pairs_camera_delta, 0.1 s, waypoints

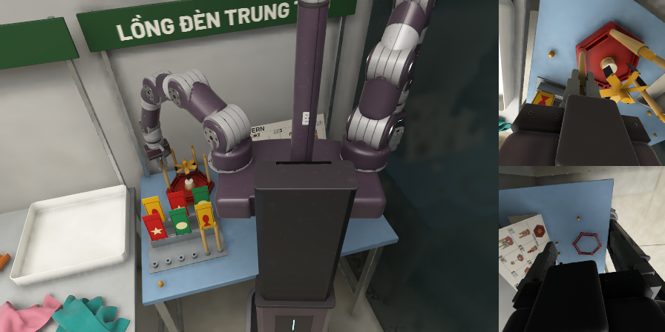R 455 -94 1167, 4 72 69, 34 64 -69, 94. L -368 3 1452, 5 73 68, 88 -36 31, 13. Base. Camera 1140, -5 -72 -69

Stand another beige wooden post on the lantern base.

R: position x=+0 y=+0 z=+0 | L: position x=+1 y=+5 z=+6 rotation rx=-0.1 ry=-0.3 rz=-0.1 grip=-13 | base forward=+0 left=+0 turn_left=+0.0
